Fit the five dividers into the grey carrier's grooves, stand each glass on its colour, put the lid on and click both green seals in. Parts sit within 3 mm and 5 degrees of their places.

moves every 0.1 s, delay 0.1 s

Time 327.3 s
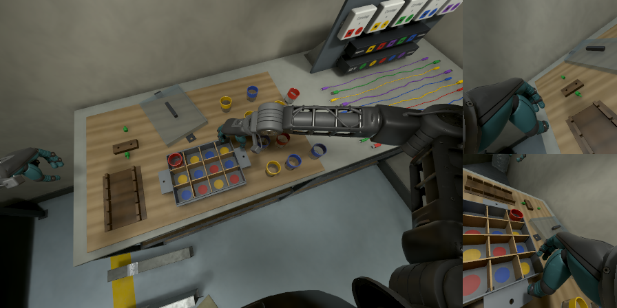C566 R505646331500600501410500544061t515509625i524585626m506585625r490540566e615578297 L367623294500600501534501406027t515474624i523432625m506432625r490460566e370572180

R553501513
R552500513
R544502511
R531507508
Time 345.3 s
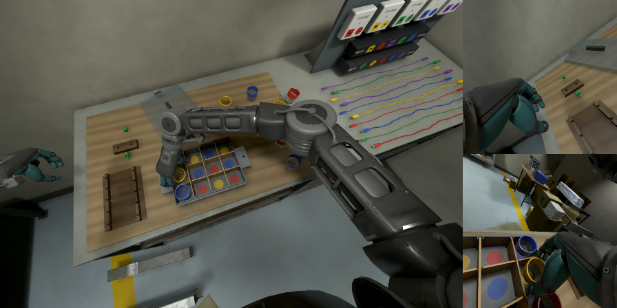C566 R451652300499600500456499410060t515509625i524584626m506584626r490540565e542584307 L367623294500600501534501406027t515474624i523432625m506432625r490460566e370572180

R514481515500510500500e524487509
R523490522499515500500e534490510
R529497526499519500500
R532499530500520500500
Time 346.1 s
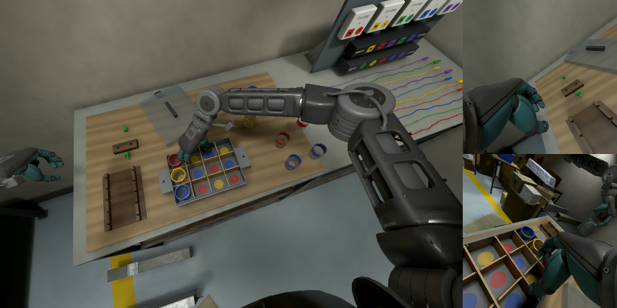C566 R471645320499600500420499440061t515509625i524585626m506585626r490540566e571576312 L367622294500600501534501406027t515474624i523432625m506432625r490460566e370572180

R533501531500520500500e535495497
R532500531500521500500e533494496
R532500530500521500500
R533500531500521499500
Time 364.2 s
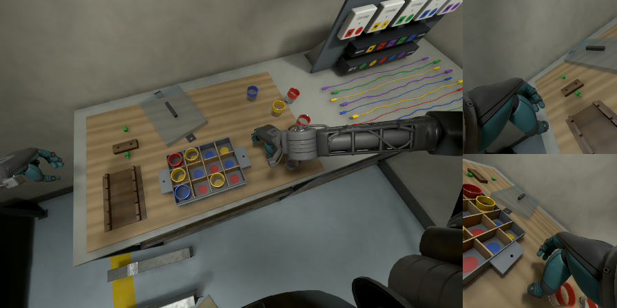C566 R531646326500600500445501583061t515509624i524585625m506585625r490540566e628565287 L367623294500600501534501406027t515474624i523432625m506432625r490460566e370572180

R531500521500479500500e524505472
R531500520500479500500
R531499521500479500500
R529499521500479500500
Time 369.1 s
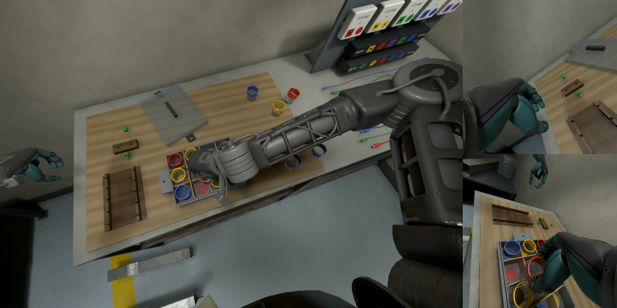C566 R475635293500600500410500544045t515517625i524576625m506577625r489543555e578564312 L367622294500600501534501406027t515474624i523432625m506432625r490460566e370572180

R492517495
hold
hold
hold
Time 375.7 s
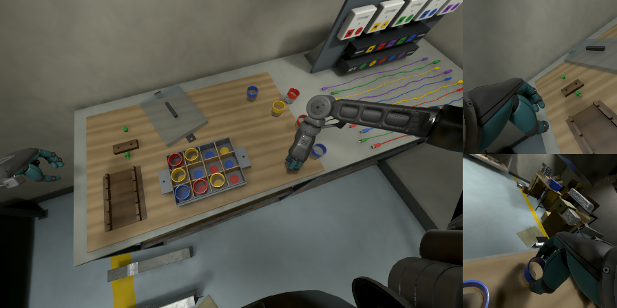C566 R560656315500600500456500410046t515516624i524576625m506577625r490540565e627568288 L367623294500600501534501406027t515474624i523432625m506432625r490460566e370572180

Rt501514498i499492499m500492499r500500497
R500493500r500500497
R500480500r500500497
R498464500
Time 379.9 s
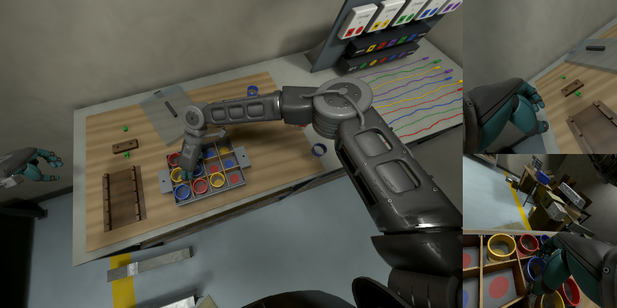C566 R467654306499600500456500410056t515511624i524582625m506583626r490541558e555573312 L367622294500600501534501406027t515474624i523432625m506432625r490460566e370572180

R501493501t500498500i500503500m500502500r500500506
R502481501r500500504
R507474506500503500500
R517478514500509500500r500500501e525485503
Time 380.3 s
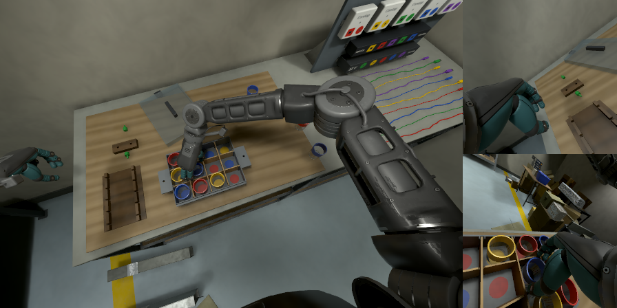C566 R467651306499600500456500410060t515509624i524584625m506584625r490540565e556572312 L367622294500600501534501406027t515474624i523432625m506432625r490460566e370572180

R528488524500515500500e536488503
R536496531500518500500e540490502
R539501534499520500500e544494499
R540499535499521500500
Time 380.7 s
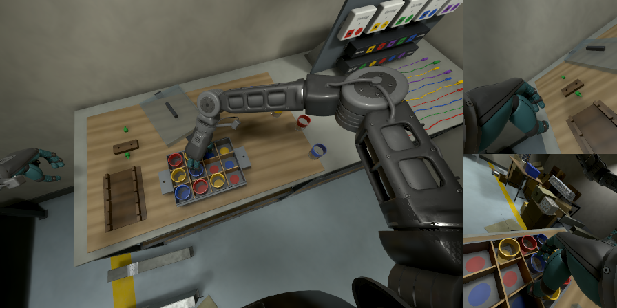C566 R476646314499600501442500419061t515509624i524585625m506585625r490540566e568567313 L367623294500600501534500406027t515474624i523432625m506432625r490460566e370572180

R540499535500521500500
R540501535500521499500
R541500534500521500500e537496492
R540500535500521500500e533495490
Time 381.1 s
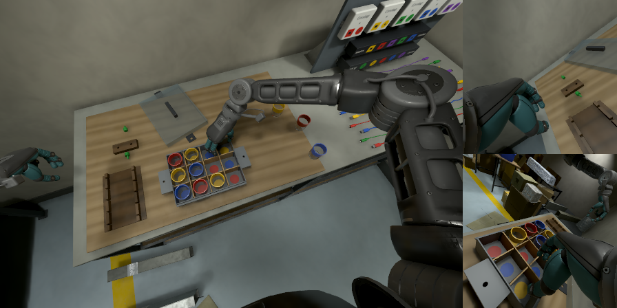C566 R494646330499600500418500442061t515509624i524585625m506585625r490540566e589566310 L367622294500600501534501406027t515474624i523432625m506432625r490460566e370572180

R540500535500520500500e532495489
R540501535500520500500e527498490
R540499535500521500500
R540499535500521500500
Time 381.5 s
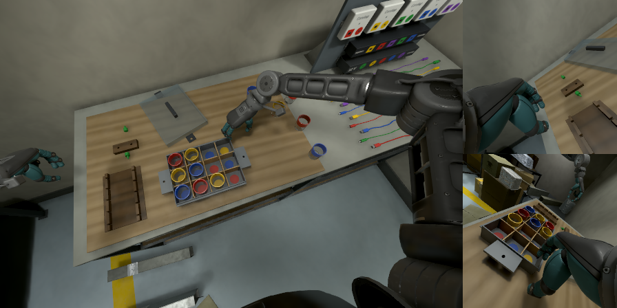C566 R508646342499600500407499464061t515509624i524585625m506585625r490540566e598565307 L367623294500600501534501406027t515474624i523432625m506432625r490460566e370572180

R540500535500521499500
R540500534500521499500e519499490
R540500534500521500500e516498491
R541500535500520500500e514496491
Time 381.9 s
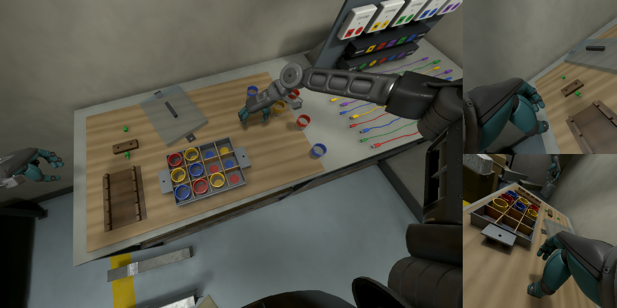C566 R524646356500600500400500492061t515509624i524585625m506585625r490540566e607565303 L367623294500600501534501406027t515474624i523432625m506432625r490460566e370572180

R541500535500520500500
R540499535500521500500
R539500534500521500500
R538500533500520499500
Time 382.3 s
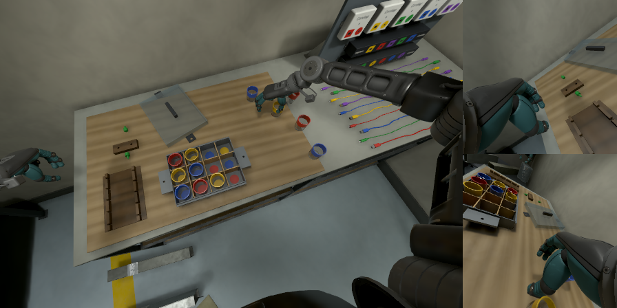C566 R540646370500600500402500521061t515509624i524585625m506585625r490540566e612565300 L367623294500600501534501406027t515474624i523432625m506432625r490460566e370572180

R531503527501516499500e501499498
R520507518501511500500
R509509508
R503506502
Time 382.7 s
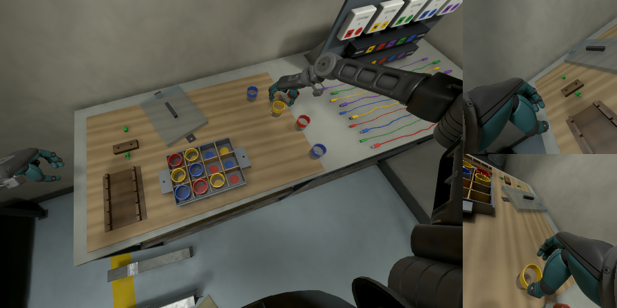C566 R552647381500600500409500543061t515509624i524585625m506585625r490540566e613566299 L367623294500600501534501406027t515474624i523432625m506432625r490460566e370572180

hold
hold
hold
hold
R499508500t500503500i500498500m500498500
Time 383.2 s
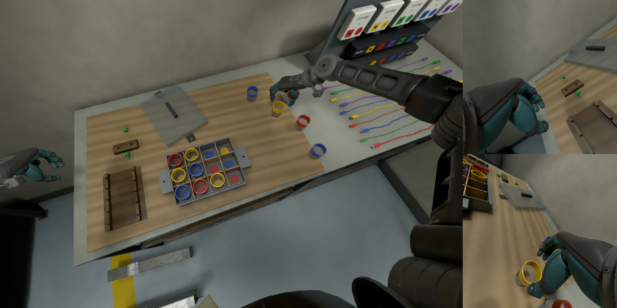C566 R553649381500600500410500543061t515509624i524585625m506585625r490540566e613566299 L367623294500600501534501406027t515474624i523432625m506432625r490460566e370572180

R498516501t500508500i500496500m500496499r500500498
R497521501t500505500i500495500m500495500r500500501
R497518501t500504500i500495500m500495500r500500501
R500511500500501500500t500504500i500495500m500495500
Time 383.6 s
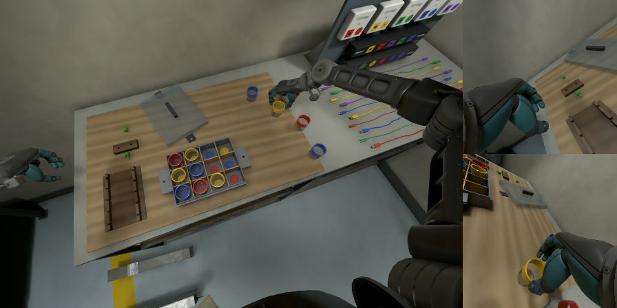C566 R552655381500600500410500543051t515514624i524581625m506580625r490540566e611569300 L367623294500600501534501406027t515474624i523432625m506432625r490460566e370572180

Rt500499500i500495500m500495500
R500500500i500495500m501500500
Rt500504500i500499500m500499500
Rt501512499i499498500m500497499r500500497
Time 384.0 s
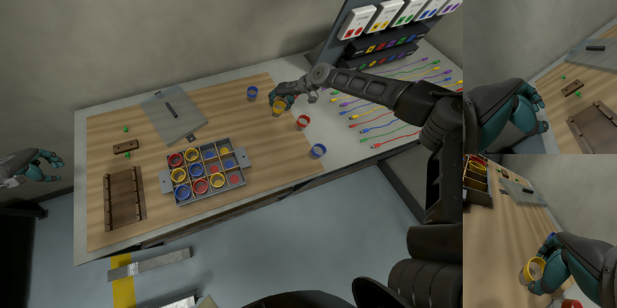C566 R552656381500600500410500544048t515513625i524576626m507577625r490540566e610571301 L367623294500600501534501406027t515474624i523432625m506432625r490460566e370572180

Rt501517497i499496499m499494498
Ri499494499r500500497
Rt500515498i499492499m500492499r500500497
Rt500514498r500500497
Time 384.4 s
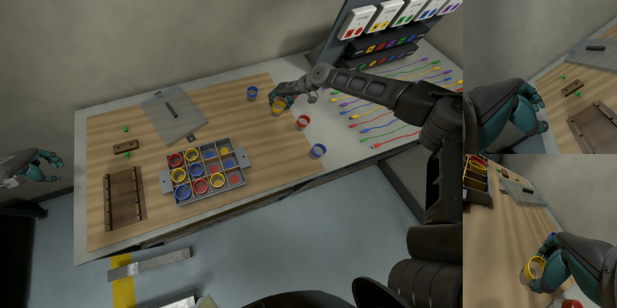C566 R552656381500600500410500544045t515517624i523577625m506577625r490540562e610571301 L367623294500600501534501406027t515474624i523432625m506432625r490460566e370572180

R500493500m500491498r500500497
R500481500
R499466500m500492498r500501497e507481496 Le500501500
R498453499e509474493
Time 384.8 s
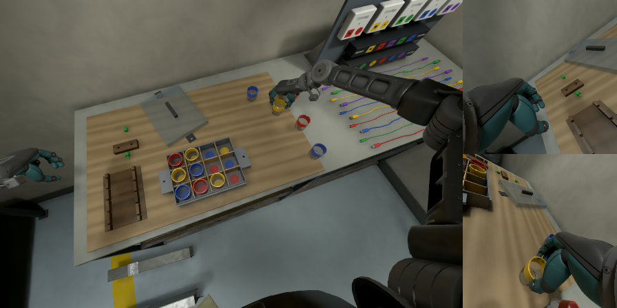C566 R552652381500600500410500544045t515517624i523576625m506577625r490540559e611569300 L367623294500600501534501406027t515474624i523432625m506432625r490460566e370572180

R490452492
R477463481r500501498
R464480470e507488494
R457492465
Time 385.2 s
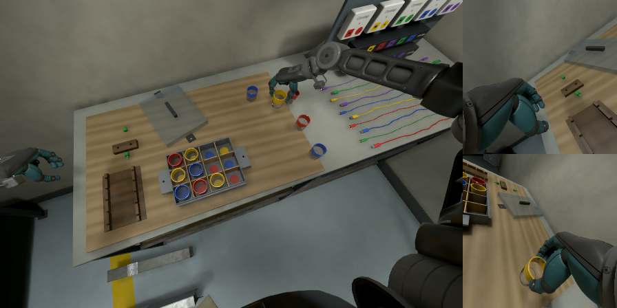C566 R544635375500600501410500544045t515517624i523576625m506577625r490542556e615558297 L367623294500600501534501406027t515474624i523432625m506432625r490460566e370572180

R456498464e499495500
R455500464e495496503
R455500463
R454499463e489494507
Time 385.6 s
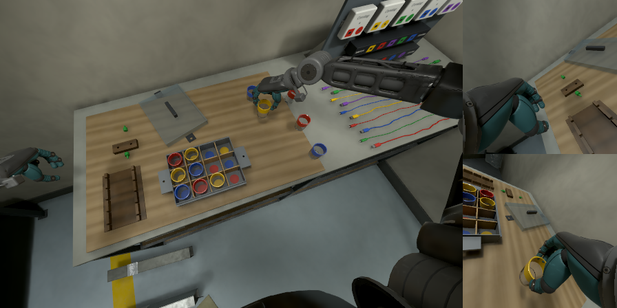C566 R529634362500600501410500544045t515517624i523576625m506577625r490542556e615557297 L367622294500600501534501406027t515474624i523432625m506432625r490460566e370572180

R455500463e486497509
R455500463
R455500463
R455499463499499501500
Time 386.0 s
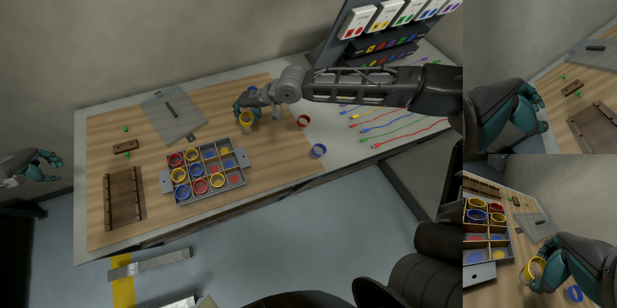C566 R509634345500600501410500544045t515517624i523576625m506577625r490542556e608554302 L367623294500600501534501406027t515474624i523432625m506432625r490460566e370572180

R458501466e472494513
R463504470e472495512
R473510478
R484516486
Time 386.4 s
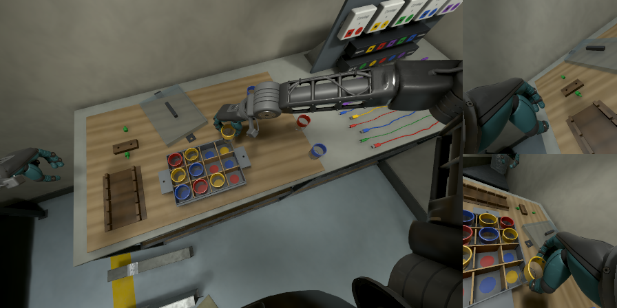C566 R494636333500600500410500543045t515517624i523576625m506577625r490542556e598552306 L367623294500600501534501406027t515474624i523432625m506432625r490460566e370572180

R494517494
hold
hold
hold
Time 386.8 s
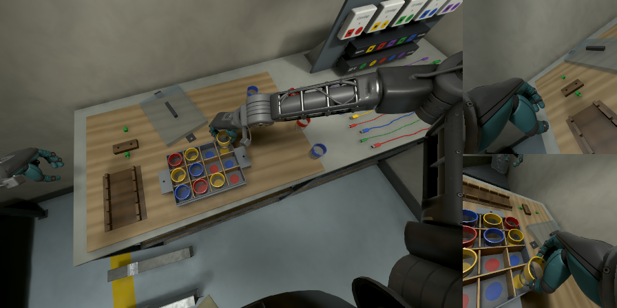C566 R492640332500600500410500543045t515517624i523576625m506577625r490542556e596555307 L367623294500600501534501406027t515474624i523432625m506432625r490460566e370572180

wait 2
R499510500501500500500
R498521499
R498530498501500500500
R499529499
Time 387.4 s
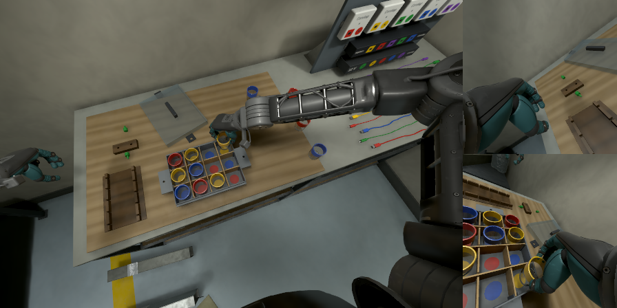C566 R492644332500600501410499543045t515517624i523576625m506577625r490542556e595557308 L367623294500600501534501406027t515474624i523432625m506432625r490460566e370572180

R500524500e494513503
R500517500t500511498i500494499m500494498r500501500e495507502
R500509500t500504500i500498500m500498500
R501505500t500499500i500501500m500501500r500499500
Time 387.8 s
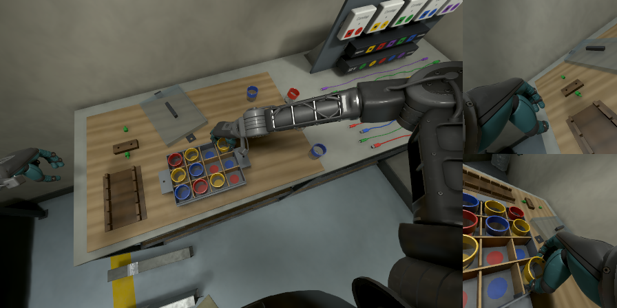C566 R492654331499600501410499543045t515516624i524576625m506577625r490543556e592563309 L367623294500600501534501406027t515474624i523432625m506432625r490460566e370572180

Rt500497500i500504500m500503500r500499500
Rt500496500i500505500m500505500
Rt500495500i500505500m500505500r500499504
Rt500497500m500503500r500498506
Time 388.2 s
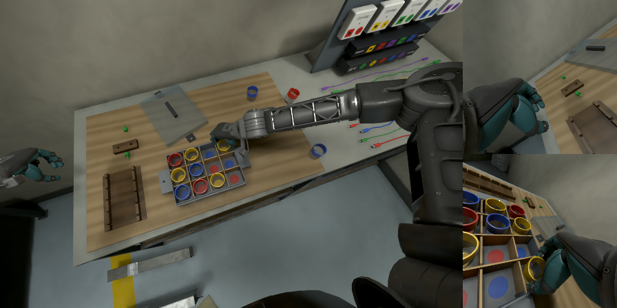C566 R492655331499600501410499543052t515513624i524580626m506580625r490542556e592563309 L367623294500600501534501406027t515474624i523432625m506432625r490460566e370572180

Ri500501500r500498506
R500493501t500498500i500502500m500502500r500500506
R500481501
R503474506500503500500
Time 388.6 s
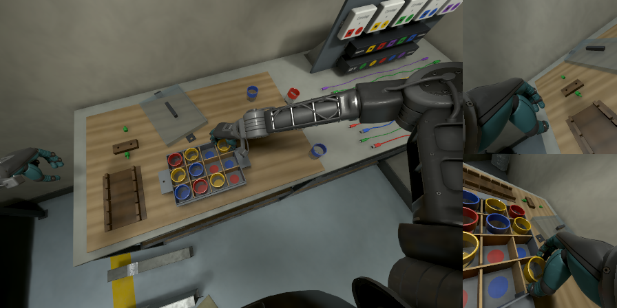C566 R492653332499600501410499543059t515510624i524584626m506584625r490540564e593561309 L367623294500600501534501406027t515474624i523432625m506432625r490460566e370572180

R507479514500509500500r500500501
R510488522500515500500
R512495528499519500500
R514499532500520500500e503501499
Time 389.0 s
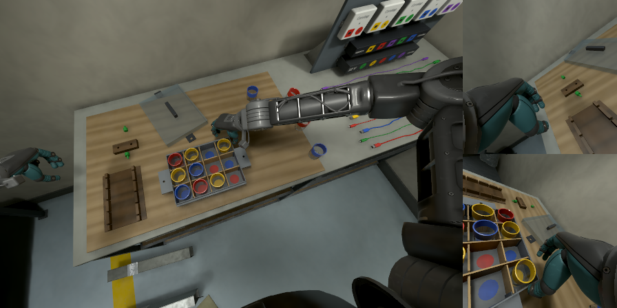C566 R494646336500600502415499553061t515509624i524584626m506584625r490540566e596559308 L367623294500600501534501406027t515474624i523432625m506432625r490460566e370572180

R515501533500521500500
R515500533500521500500
R514500532500521500500
R514500532500521500500
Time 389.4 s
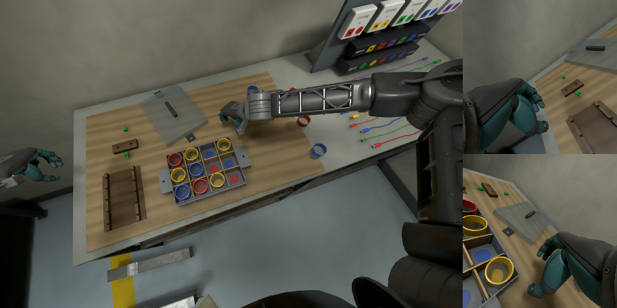C566 R500645349500600501434499575061t515509624i524584626m506585625r490540566e596560308 L367622294500600501534501406027t515474624i523432625m506432625r490460566e370572180

R514500533500521500500
R515499533500520500500
R515500533500520500500e491500503
R515500532500521500500
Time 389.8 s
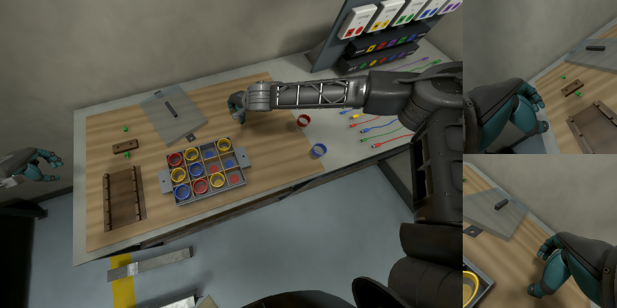C566 R506645364500600500460500592061t515509624i524584626m506585625r490540566e593562309 L367622294500600501534501406027t515474624i523432625m506432625r490460566e370572180

R514500532500521500500
R514499532500521500500
R514500533500520500500
R515500533500521500500
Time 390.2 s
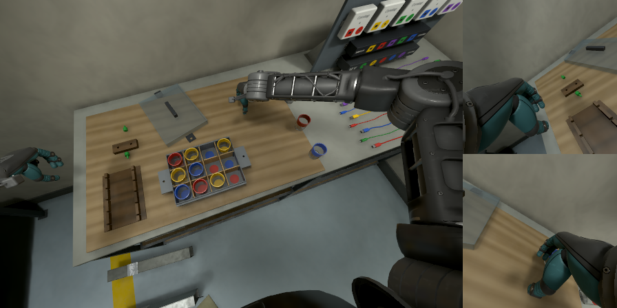C566 R511645375500600500485500599061t515509624i524584626m506585625r490540566e589563310 L367622294500600501534501406027t515474624i523432625m506432625r490460566e370572180

R515500532500521500500
R514499532501521500500e477503505
R514500532501520500500
R514500532500520500500
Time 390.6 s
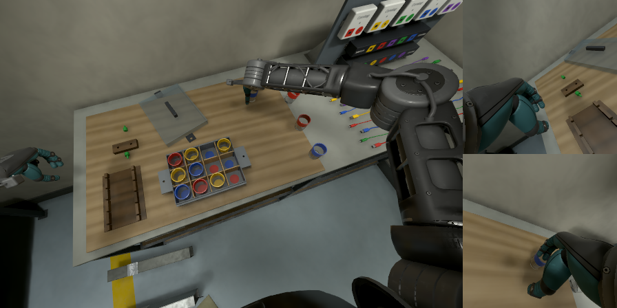C566 R518646390500600500517500598061t515509624i524584626m506585625r490540566e579566312 L367623294500600501534501406027t515474624i523432625m506432625r490460566e370572180

R514501531500520500500
R511502525500517500500
R507507517500511500500
R504509509500505499500
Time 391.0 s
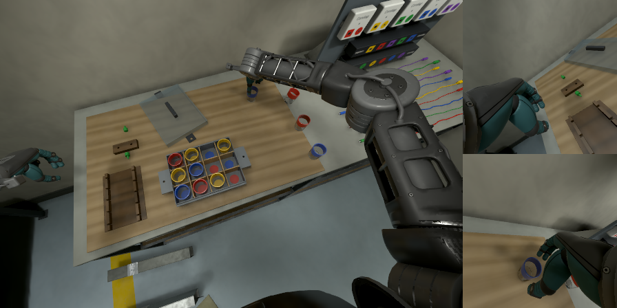C566 R522646401500600500540500592061t515509624i524584626m506585625r490540566e571570313 L367623294500600501534501406027t515474624i523432625m506432625r490460566e370572180

hold
R500501501501500500500
hold
hold
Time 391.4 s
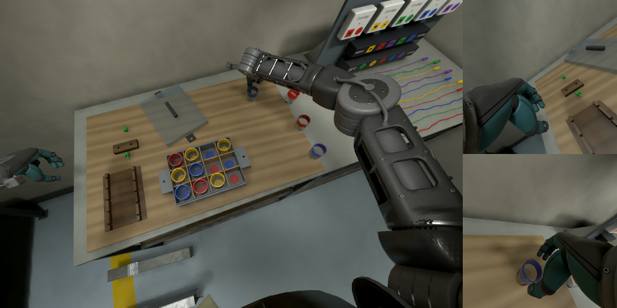C566 R523649403500600500544500590061t515509624i524584626m506585625r490540566e567572313 L367623294500600501534501406027t515474624i523432625m506432625r490460566e370572180

hold
R501508503t500501500
R502516505t501506500i500498500m500497500
R502521504t500505500i500496500m500495500
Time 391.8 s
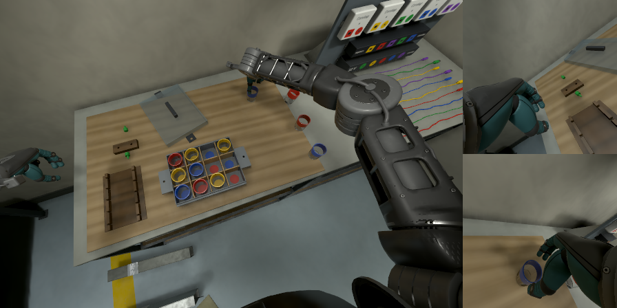C566 R524650404500600500544500590060t515509624i524584626m506584625r490540566e566574312 L367623294500600501534501406027t515474624i523432625m506432625r490460566e370572180

R500518502t500505500i500495500m500495500
R500511501t500504500i500495500m500495500
Rt500504500i500495500m500495500
Rt500504500i500495500m500495500
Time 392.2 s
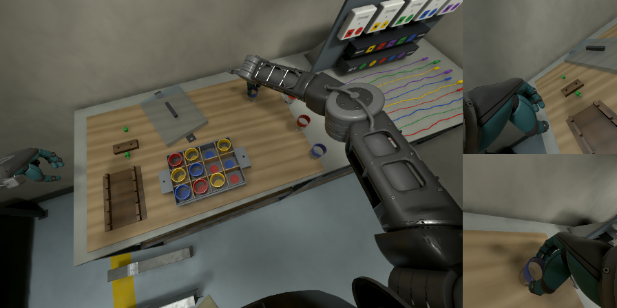C566 R524656405500600500544500590048t515515624i524579626m506578625r490540566e564578312 L367623294500600501534501406027t515474624i523432625m506432625r490460566e370572180

Rt500499500i500495500m501500500
Rt500505499i500498499m500498499
Rt501511498i499497499m500496498r500500498
Rt501516497i499495499m500493498r500500497
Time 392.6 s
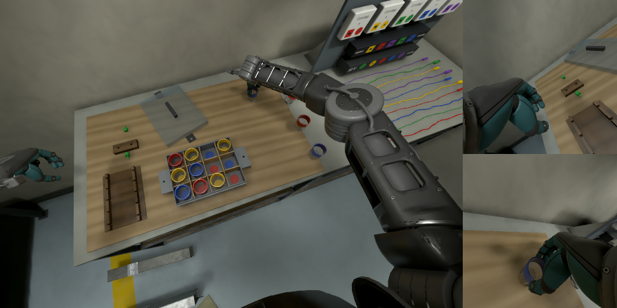C566 R524656405500600500544500590047t515514624i524576626m507577625r490540566e564578312 L367623294500600501534501406027t515474624i523432625m506432625r490460566e370572180

Rt501514498i499493499r500500497
Rt501514498i499492499m500492499r500500497
R500493500r500500497
R500481500r500500497
